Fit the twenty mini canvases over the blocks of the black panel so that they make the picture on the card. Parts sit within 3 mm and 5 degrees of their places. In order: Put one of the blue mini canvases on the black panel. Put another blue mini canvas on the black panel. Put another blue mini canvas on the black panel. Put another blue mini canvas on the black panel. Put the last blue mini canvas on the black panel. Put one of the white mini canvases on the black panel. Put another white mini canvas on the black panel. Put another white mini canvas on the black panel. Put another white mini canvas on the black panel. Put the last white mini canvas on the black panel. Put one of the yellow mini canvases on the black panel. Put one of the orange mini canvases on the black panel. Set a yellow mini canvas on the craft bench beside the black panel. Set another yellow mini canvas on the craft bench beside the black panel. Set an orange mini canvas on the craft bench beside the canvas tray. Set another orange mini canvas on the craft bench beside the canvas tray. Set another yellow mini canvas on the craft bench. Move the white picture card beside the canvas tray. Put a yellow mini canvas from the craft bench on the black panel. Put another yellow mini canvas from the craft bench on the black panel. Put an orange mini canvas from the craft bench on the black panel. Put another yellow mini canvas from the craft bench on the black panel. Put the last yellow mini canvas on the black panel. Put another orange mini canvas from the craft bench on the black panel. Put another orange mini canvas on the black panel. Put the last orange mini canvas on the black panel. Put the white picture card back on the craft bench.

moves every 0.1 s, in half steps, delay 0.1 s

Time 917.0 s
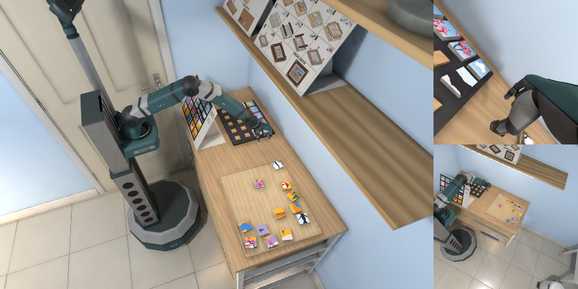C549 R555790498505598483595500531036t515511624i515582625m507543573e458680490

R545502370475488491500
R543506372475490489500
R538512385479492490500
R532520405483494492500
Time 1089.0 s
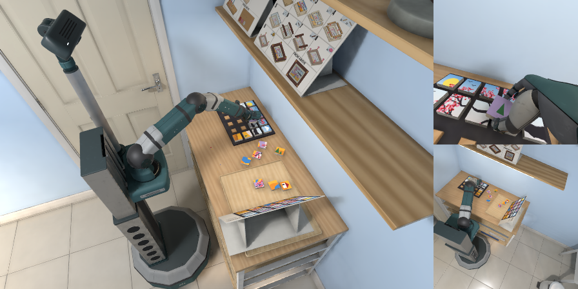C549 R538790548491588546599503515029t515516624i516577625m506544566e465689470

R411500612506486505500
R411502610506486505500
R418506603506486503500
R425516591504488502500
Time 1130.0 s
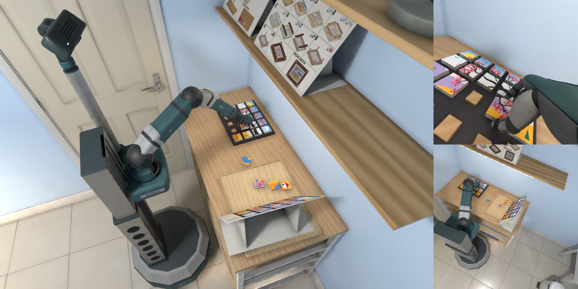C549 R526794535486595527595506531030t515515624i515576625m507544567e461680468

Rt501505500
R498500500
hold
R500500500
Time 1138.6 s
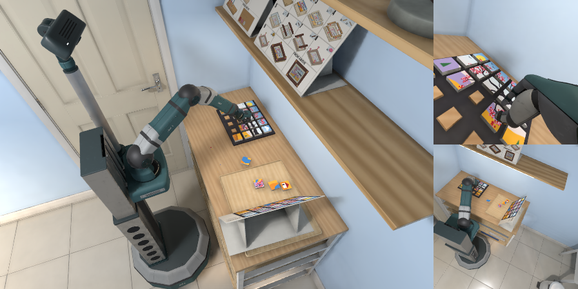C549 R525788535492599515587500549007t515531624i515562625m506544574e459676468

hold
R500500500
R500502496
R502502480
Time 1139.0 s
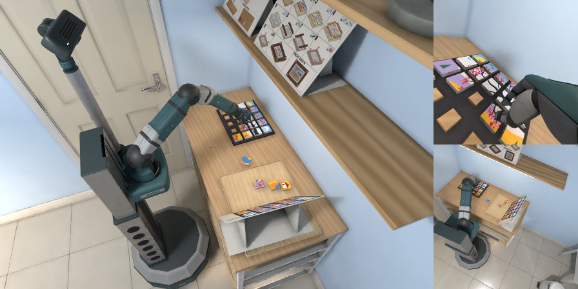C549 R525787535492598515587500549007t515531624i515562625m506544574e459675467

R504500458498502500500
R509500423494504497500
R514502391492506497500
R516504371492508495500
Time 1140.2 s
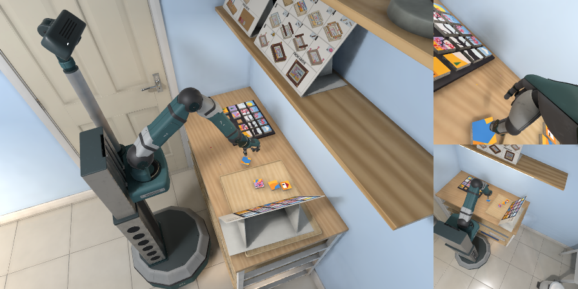C549 R533789472500600502594500534037t515511624i515582625m506544574e464661441

R519506357490514497500
R519510363490514497500
R518518377490512497500
R512522411492510499500
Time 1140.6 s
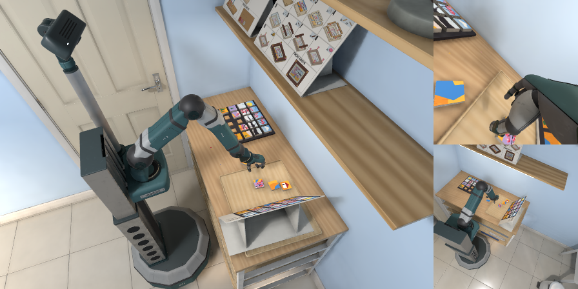C549 R537790444502600495597500525038t515510624i515582625m506544574e467660428

R507524444
R502516474
R501508490
R500502496
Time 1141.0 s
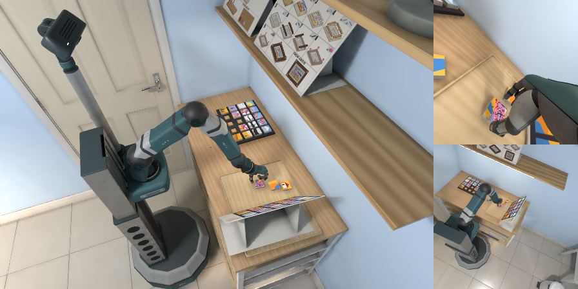C549 R539794431501600491598500520038t515510624i515582625m506544574e470663423

hold
hold
hold
R500512500
R502524500
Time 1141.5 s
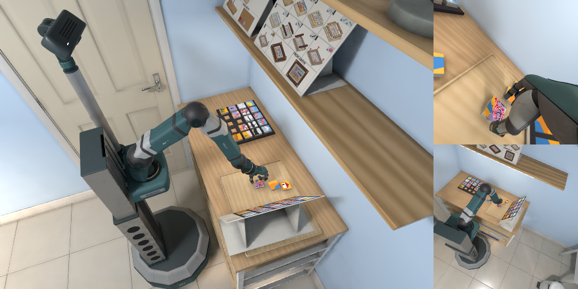C549 R539795431502600491598500520038t515510624i515582625m506544574e470664423

R502530500
R502526500
R500518500
R500506500
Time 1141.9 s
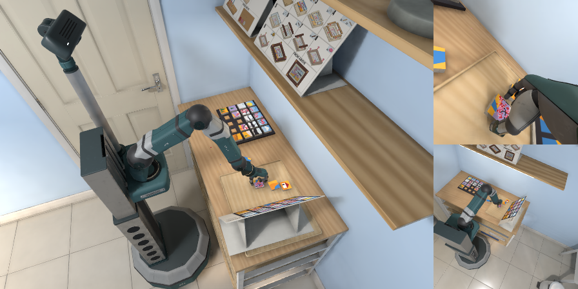C549 R539800431501600491598500520037t515510624i515582625m506544574e473667423

hold
hold
Rt500506500i500495500
hold
Ri500495500
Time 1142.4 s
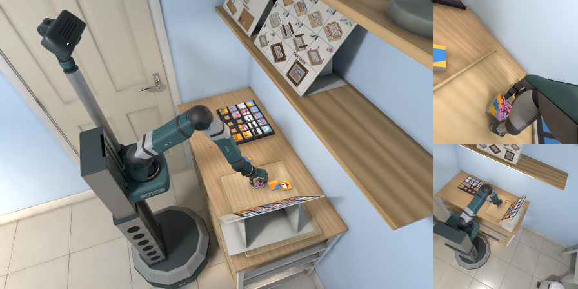C549 R539801431502600491598500520036t515511624i515582625m506544574e473668423

Rt500504500i500495500
Rt500501500i500498500
Rt500504499i500495499m500500497
R500500500496494498500
R500500502490486497500t500506499i500494499m500500497
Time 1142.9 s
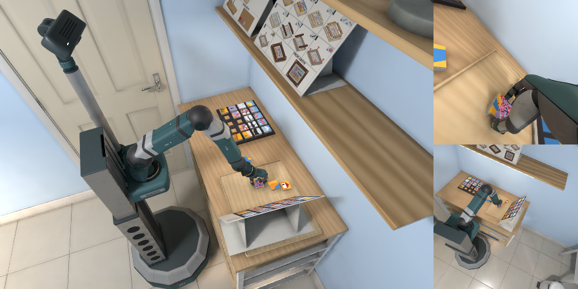C549 R539801431502600491598500520030t515515624i515577625m506544573e473668423

R498500504480472494500m500500497
R495500506469458489500m500500497
R493502505461448482500i501495500m500500497
R493504505458446476500
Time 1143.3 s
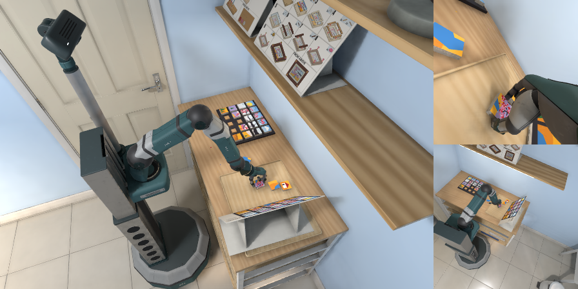C549 R539800431512596476591500543030t515515624i515577625m507544569e473668424

R491506505460450472500m500500497
R491506505463458470500
R494504503470468473500
R496504502478478480500
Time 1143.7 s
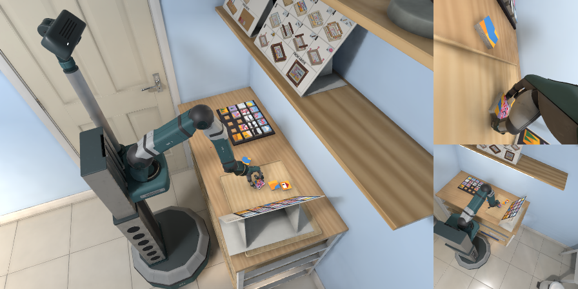C549 R539801431540582460571499570030t515516624i515577625m507544566e474670426

R498502500487488489500
R498502500
hold
hold
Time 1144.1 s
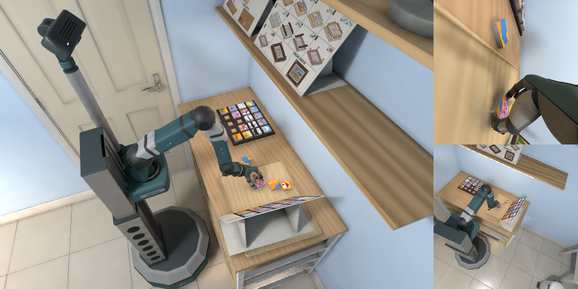C549 R538801431549575457566500575030t515516624i515577625m507544566e476673427

Rt500503500i500497500
Rt500501500i500500501
Rt500498500i500502500
Rt500496500i500504500
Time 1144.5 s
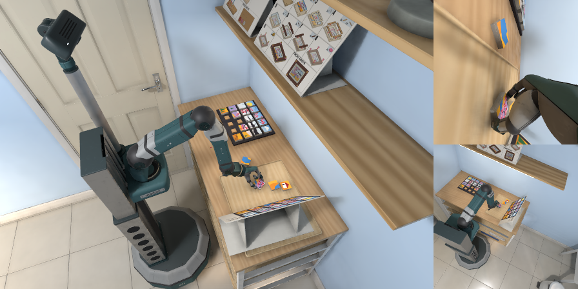C549 R538801431549576457566500575031t515515624i515578626m507544566e476673427

Rt500495500i500504499
Rt500497500i500504500m500500501
Rm500500504
Ri500501500m500500506
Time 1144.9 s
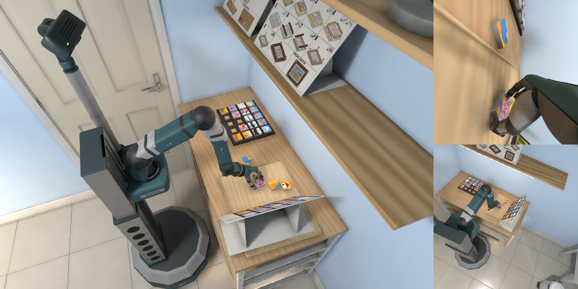C549 R538801431549576457566500575037t515511624i515582626m507544566e476673427

R500494500m500500506
R500482500
R500472500502502500500m500500502
R500468500504504502500m500500501
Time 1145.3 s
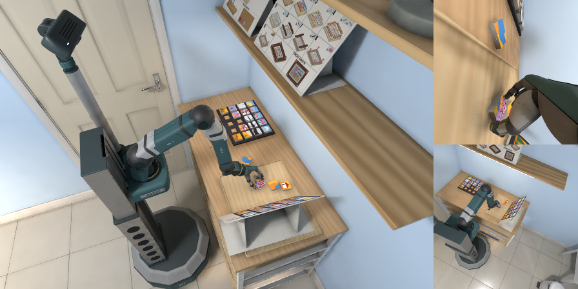C549 R538799431549576457566500575037t515511624i515583625m507544573e475671427

R502474498511512511500m500500501
R506484497522524522500
R508492497533536529500
R511496495541548532500
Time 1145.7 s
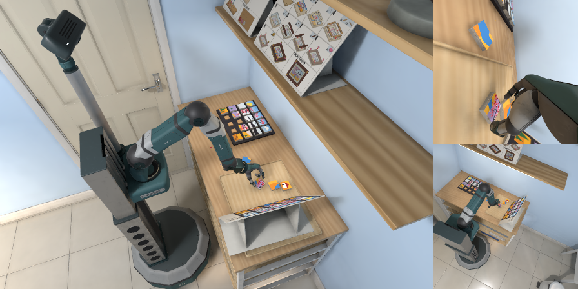C549 R539795431536585461574499567037t515511624i515583625m506544574e471666426

R509496495546558528500
R507496493550564525500
R505496492552570519500
R503498490553576511500
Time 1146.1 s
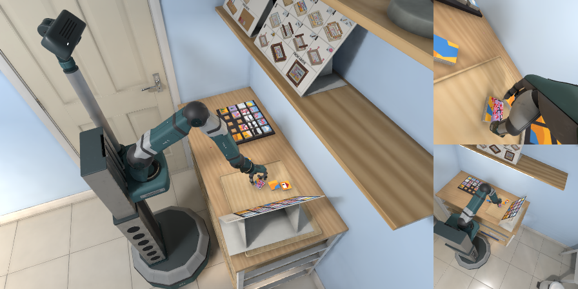C549 R539795431506599484595499531037t515511624i515583625m506544574e470664424

R501500488556578503500
R499502488557576497500
R495502489553570489500
R493504489552564483500
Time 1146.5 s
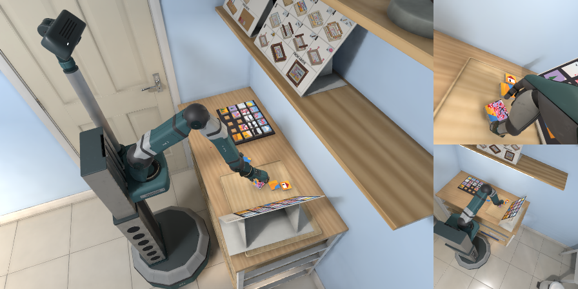C549 R539795430505598521597500477037t515511624i515583625m506544574e470664421

R493504491550556477500
R493506493549548472500
R490506495541538474500
R492504495532526477500
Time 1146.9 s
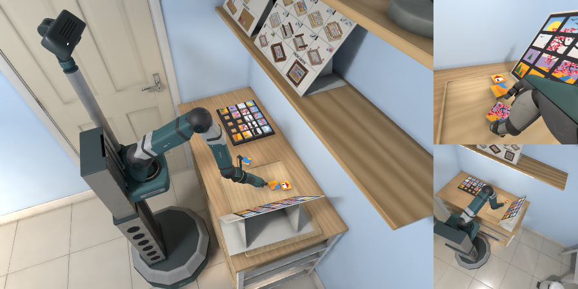C549 R539795430534582546581500442037t515511624i515583625m506544574e473668419

R496502498520516484500
hold
R500502500502502496500
hold
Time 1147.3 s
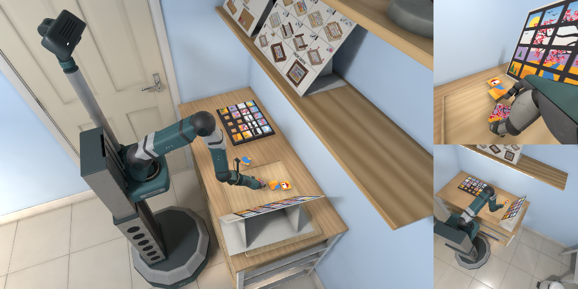C549 R538795430545572552575500434037t515511624i515583625m506544574e476672419

R500500500500500500500
hold
hold
R500512500
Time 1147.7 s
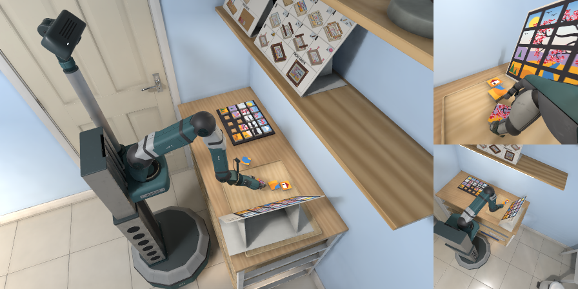C549 R538795430546572552575500434037t515511624i515583625m506544574e476672419

R500524498502502500500
R500530498502502498500
R502528500
R500518500
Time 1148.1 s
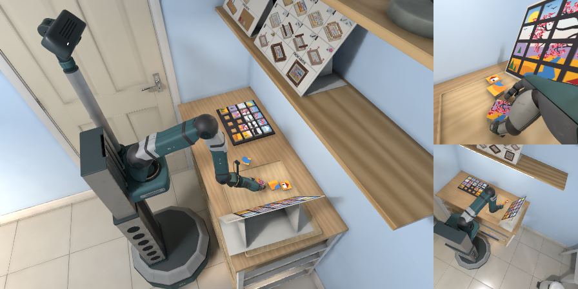C549 R538800429547571552575500434037t515511624i515583625m506544574e478676419

hold
hold
hold
Rt500506501i500495500
hold
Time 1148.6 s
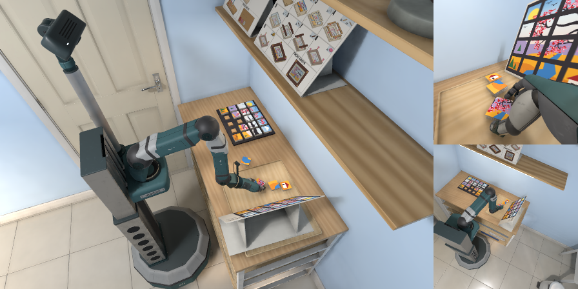C549 R538801429547571552575500434037t515511624i515583625m506544574e480679419

Rt500505500i500495500
Rt500503500i500495500
Rt500501500i500498500
Rt501504499i501495499m500500498
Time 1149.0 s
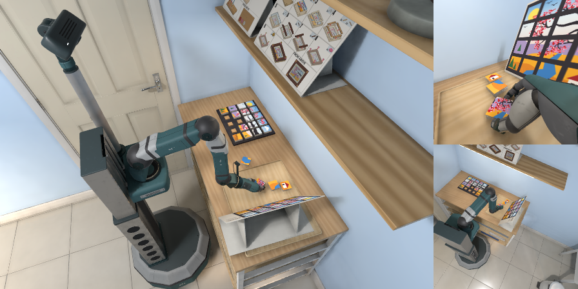C549 R538801429547571552575500434030t515515625i515578626m506544574e480679419

Rm500500497
R501498506496496504500t500506499i500494499
R503498512489490509500i500495500m500500497
R502496524478478516500m500500497
R501494534468468523500m500500497
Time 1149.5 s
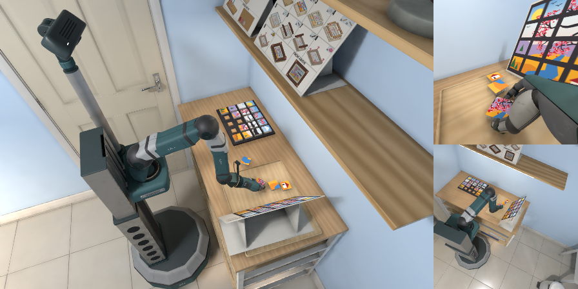C549 R539801430543574551577500436030t515516624i515577625m507544571e479677420

R502494540460456524500
R502494542458450524500m500500498
R500496540458450518500
R501496536465452513500
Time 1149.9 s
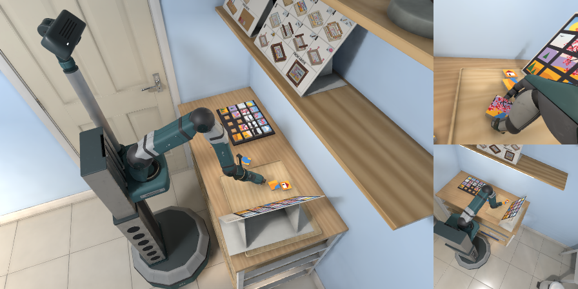C549 R538801437517591538592499460029t515516624i515577625m507544568e475671424

R500496526475466508500
R501490514488482503500
R499466506496494502500
R499446506
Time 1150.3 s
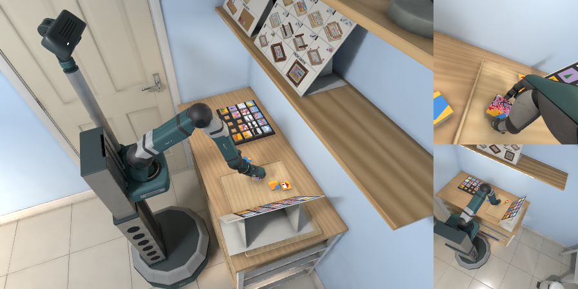C549 R537800442504597522599500484029t515516624i515577626m507544567e473668427

R496448518500498500500
R494466538502494500500
R491484575504488500500
R486494607506484503500
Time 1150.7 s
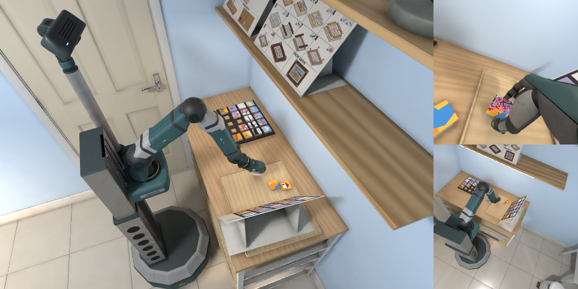C549 R537791446503597523599500487029t515516624i515577626m507544567e468661428

R480500629506480503500
R479500639506480503500
R479500643506480501500
R479500643508480501500
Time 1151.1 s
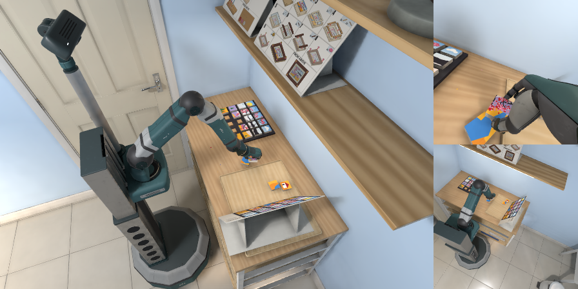C549 R533790469499597526600502499029t515516624i515577626m507544567e466662439

R476500644508482503500
R476500644506482503500
R478500645506482503500
R479500643506484503500
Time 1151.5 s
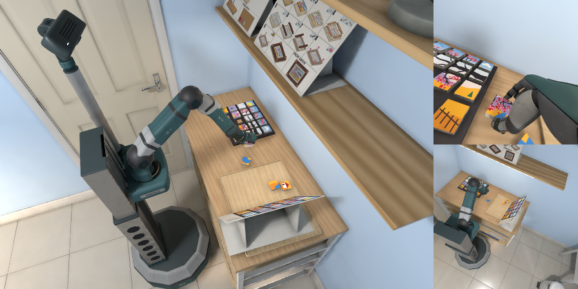C549 R529790498493595529599503513029t515516624i515577626m507544567e463666452

R477500642508486503500
R477500642508486503500
R477504640506486503500
R480508631506488503500
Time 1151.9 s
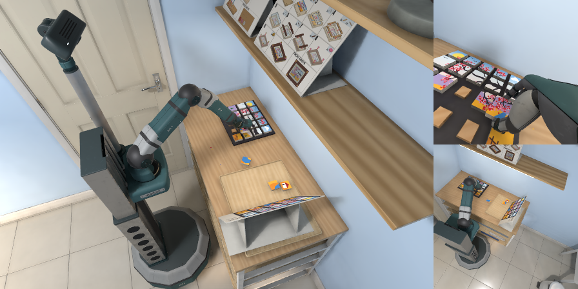C549 R524790527488594532597504524029t515516624i515577626m507544567e460673464

R482516605506492503500
R487522573504494500500
R494520538
R499512514
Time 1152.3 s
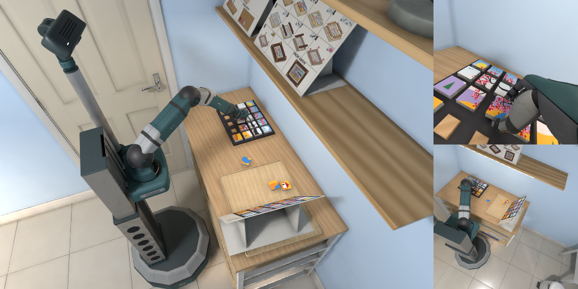C549 R521793549484593533595505531029t515516624i515577626m507544567e458683474

R500504502
hold
hold
hold
R500504502500500500500
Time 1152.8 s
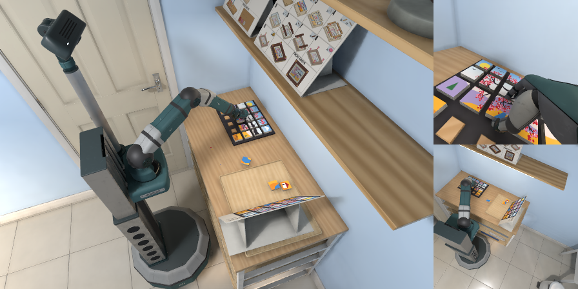C549 R520795551484593534595505531029t515516624i515577626m507544567e458685475

R502510504
R502512504
R502510502
R498508498500500498500
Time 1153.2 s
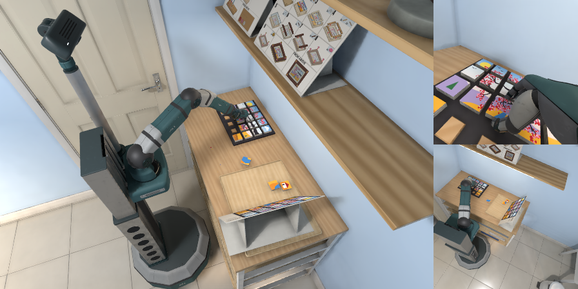C549 R521796551484593534595505531029t515516624i515577626m507544567e458687475

R497508494502500496500
R497508494504500496500
R498506498504500496500
R498506500504500496500
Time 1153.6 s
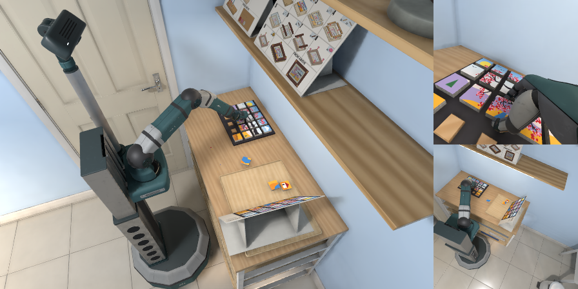C549 R520798551486592535595503531029t515516624i515577626m507544567e459687475

R500506498502500496500
R500504498502500498500
R500502500
hold
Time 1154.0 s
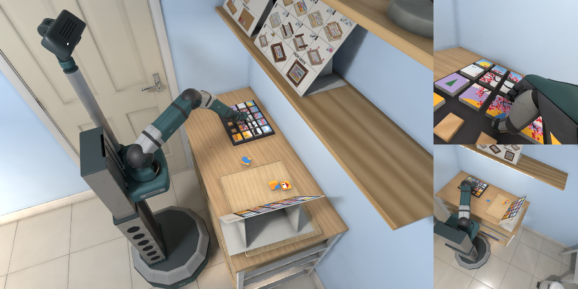C549 R520799551488592537595500532029t515516624i515577626m507544567e459687475

hold
R498500500t500502500i500497500
Rt501500500i500499500
R498500500t500497500i500502500
R498500498t500496500i500503500
R501498492i500503500
R503496484500502500500
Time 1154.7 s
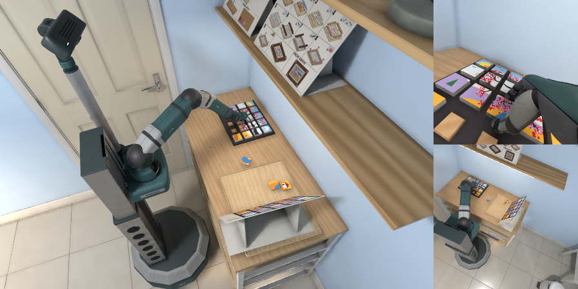C549 R520799551488592538595500532032t515514624i515580626m507544567e459687475

R509486471500504500500
R514476461500506500500m500500501
R514462459500506500500m500500502
R512458459500506500500t500499500i500501500m500500504
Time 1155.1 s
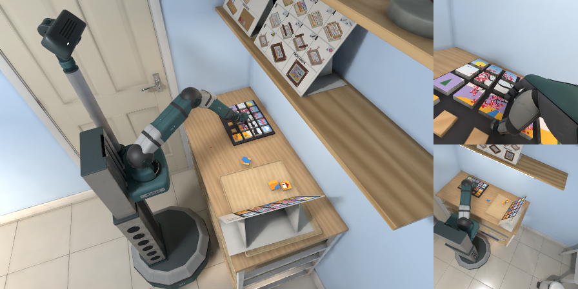C549 R522796545489592538596500529035t514512624i515582626m507544567e459683473

R508470457502508500500m500500505
R505488446506514503500m500500505
R502498416512524503500
R501500384518532504500
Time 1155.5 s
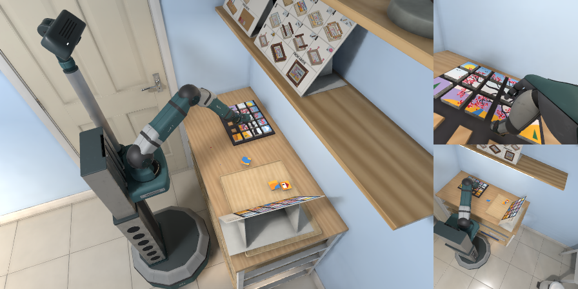C549 R523790536491591541597500523036t514512624i515582626m507544572e459676468

R499502363520536502500
R499504357522538500500
R500504355522540500500
R500504353522540498500
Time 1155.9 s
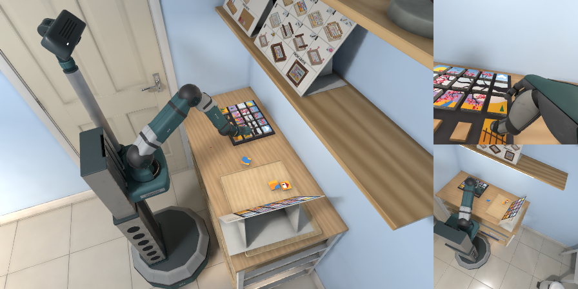C549 R524790511501584554600499498036t514512624i515582626m507544574e462669458

R498506353522540496500m500500501
R497512359521538494500
R499522381518534496500
R501532408513526495500
